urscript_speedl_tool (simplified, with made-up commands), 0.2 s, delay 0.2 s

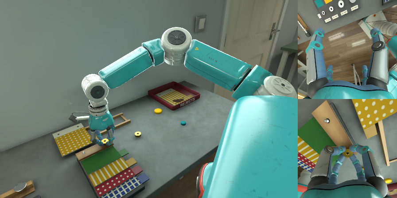R -177 467 520, -1 100 0, 63 1 78, 18, tips 0 -15 123, 16 0 123, 0 16 122, -16 0 122. L -304 199 90, 0 100 0, 48 0 88, 126, tips 0 73 123, 73 0 123, 0 -73 123, -73 0 123. Base. Camera 519, -2 50 87, 100 4 0

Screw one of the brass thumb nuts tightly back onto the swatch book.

right: speedl(in_tool([-0.002, 0.002, -0.005, 0.00, 0.00, -0.10]), a=5)
right: rq_move(220)
right: set_thumb([0.000, -0.078, 0.038])
right: set_index([0.111, 0.000, 0.066])
right: set_middle([-0.008, 0.103, 0.060])
right: set_ring([-0.096, 0.000, 0.058])
left: speedl(in_tool([0.000, 0.000, 0.000, 0.00, 0.00, 0.00]), a=5)
left: rq_move(0)
left: set_thumb([0.000, 0.000, 0.000])
left: set_index([0.000, 0.000, 0.000])
left: set_middle([0.000, 0.000, 0.000])
left: set_ring([0.000, 0.000, 0.000])
set_base([0.000, 0.000, 0.00])
